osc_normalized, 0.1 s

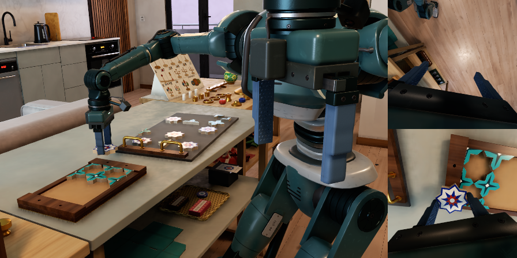R 442 -382 82, -1 -1 -100, 42 91 -1, 67. L 358 472 339, 0 0 -100, 0 100 0, 110. Base. Camera 589 792 479, -34 -89 -29, -93 36 -3

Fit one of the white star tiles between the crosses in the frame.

[0.069, 0.057, -0.035, 0.000, 0.000, 0.000, -0.10, 0.000, 0.000, 0.000, 0.000, 0.000, 0.000, -1.00, 0.000, 0.000, 0.000]
